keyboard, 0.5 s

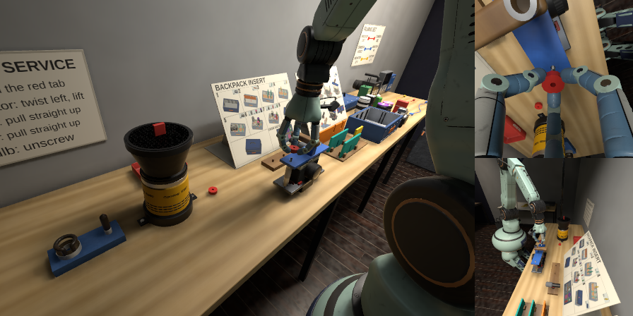R 177 291 532, 0 100 0, -21 0 -98, 20, tips 0 -19 145, 15 9 146, -16 9 145. Base. Camera 1278, 4 53 85, 100 -7 0

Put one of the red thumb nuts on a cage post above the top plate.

> f15 x15
